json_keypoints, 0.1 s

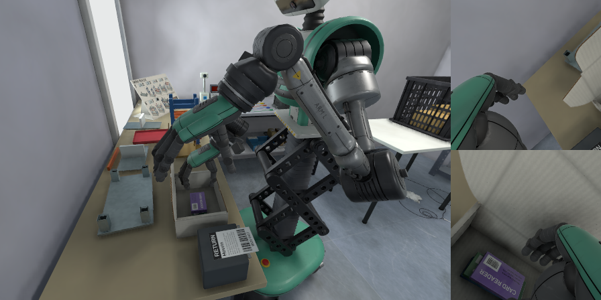R 394 237 99, 2 0 -100, 98 17 2, 59, tips 15 10 124, 21 84 125, 4 84 125, -12 84 122, -28 87 110. L 382 449 301, 0 0 -100, -100 0 0, 96, tips 15 12 123, 21 -106 124, 4 -106 125, -13 -107 122, -28 -104 102. Base. Camera 361 753 501, -7 -88 -47, -100 6 4
{"right": {"points": [391.2, 236.8, 219.3, 354.8, 230.1, 98.5, 432.9, 243.7, 100.2], "thumb": [15.0, 9.5, 124.4], "index": [21.0, 83.9, 125.4], "middle": [3.8, 83.8, 125.2], "ring": [-12.4, 84.5, 121.6], "little": [-27.7, 86.6, 109.6]}, "left": {"points": [381.9, 449.2, 421.5, 323.8, 449.0, 301.5, 439.8, 448.9, 301.4], "thumb": [15.0, 12.0, 123.1], "index": [21.1, -105.7, 124.2], "middle": [4.0, -106.2, 125.3], "ring": [-12.6, -106.9, 121.5], "little": [-28.2, -104.4, 102.2]}, "base": [0.0, 0.0, 0.000]}

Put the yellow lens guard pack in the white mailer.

{"right": {"points": [392.8, 207.5, 258.8, 353.3, 200.3, 137.9, 437.7, 214.7, 139.8], "thumb": [14.6, 6.2, 124.3], "index": [21.0, 87.6, 125.4], "middle": [3.8, 87.3, 125.2], "ring": [-12.4, 88.1, 121.6], "little": [-27.7, 89.2, 109.1]}, "left": {"points": [381.8, 448.7, 421.7, 323.7, 448.5, 301.7, 439.7, 448.4, 301.7]}, "base": [0.0, -0.1, 0.000]}
